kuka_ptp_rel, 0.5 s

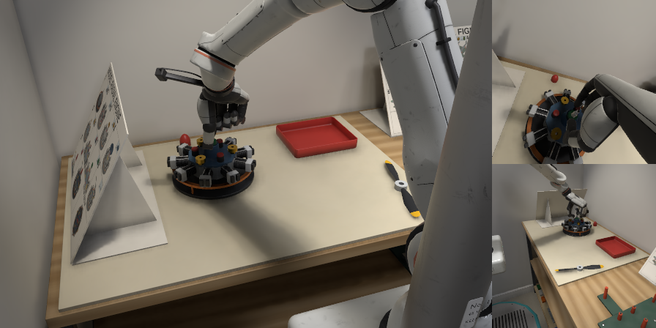R joints -20 23 101 -50 36 67, 705 179 110, 3 10 -99, 92 -39 -2, 20, tips 24 38 155, 24 95 157, 9 62 103, -14 60 89, -31 55 81. Torso joints 508. Base. Camera -248 370 628, 82 -24 -52, -29 -96 -2

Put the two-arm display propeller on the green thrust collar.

PTP_REL {A1 0.27, A2 -3.29, A3 -1.57, A4 3.62, A5 4.29, A6 -7.05}
GRIP(19.1)
SET_ring({ring_x 0.1, ring_y -1.3, ring_z 2.2})
SET_little({little_x 0.6, little_y -0.4, little_z 2.0})
